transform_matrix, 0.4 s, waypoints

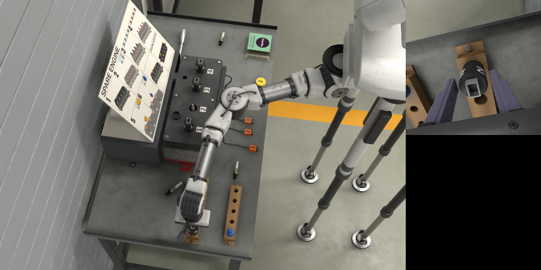R 650 498 71, 0 0 -100, 100 0 0, 46. Base. Camera 530 1017 1681, 8 -48 -87, -99 -16 0
matrix: -0.003 1.000 -0.002 0.650 1.000 0.003 0.004 0.498 0.004 -0.002 -1.000 0.071; gripper: 0.046
base: 0.000 0.000 0.000

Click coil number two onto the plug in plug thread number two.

matrix: -0.004 1.000 -0.003 0.649 1.000 0.004 0.005 0.498 0.005 -0.003 -1.000 0.063; gripper: 0.006
